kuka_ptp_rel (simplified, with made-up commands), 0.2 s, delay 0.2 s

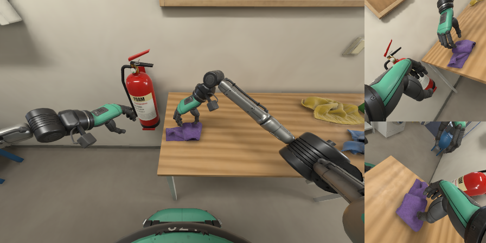R joints 56 25 -50 92 72 -85 -40, 481 -27 902, 1 -13 -99, 0 99 -13, 51, tips 15 14 125, 21 80 125, 4 80 126, -12 80 121, -28 83 109. L joints 87 92 -100 134 54 -24 29, 434 216 946, 26 -18 -95, -81 50 -32, 44, tips 15 -18 124, 21 -77 125, 4 -76 125, -12 -77 121, -27 -78 109. Torso joints 266. Base. Head 0 43. Camera 126 0 1317, 66 0 -75, 0 -100 0

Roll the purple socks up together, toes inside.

R: PTP_REL {A1 -3.45, A2 2.71, A3 3.75, A4 0.31, A5 4.20, A6 2.53, A7 -3.94}
R: GRIP(58.4)
R: SET_thumb({thumb_x 0.0, thumb_y -1.7, thumb_z 0.0})
R: SET_index({index_x 0.0, index_y 1.8, index_z 0.0})
R: SET_middle({middle_x 0.0, middle_y 0.9, middle_z 0.0})
R: SET_ring({ring_x 0.1, ring_y 1.5, ring_z 0.0})
R: SET_little({little_x -0.1, little_y 1.1, little_z 0.0})
L: PTP_REL {A1 0.29, A2 -0.37, A3 0.37, A4 -0.12, A5 -0.03, A6 -1.44, A7 0.90}
L: GRIP(44.3)
